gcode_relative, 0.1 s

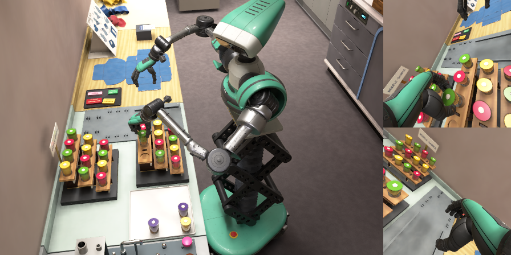R 439 -294 253, 0 0 -100, 100 -1 0, 69, tips 15 4 124, 21 89 126, 4 89 125, -13 89 122, -28 89 109. L 502 38 210, 0 0 -100, -63 78 0, 37, tips 15 -20 124, 24 -72 126, 6 -72 125, -10 -42 56, -22 -42 51. Base. Camera 564 1362 1297, -16 -76 -63, -97 23 -2

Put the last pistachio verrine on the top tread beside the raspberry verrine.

T1 G91 G1 X0.0 Y0.0 Z0.0 A0.0 B0.0 C0.0 S69.5
T2 G91 G1 X0.2 Y0.0 Z-0.7 A0.0 B0.0 C0.0 S22.4
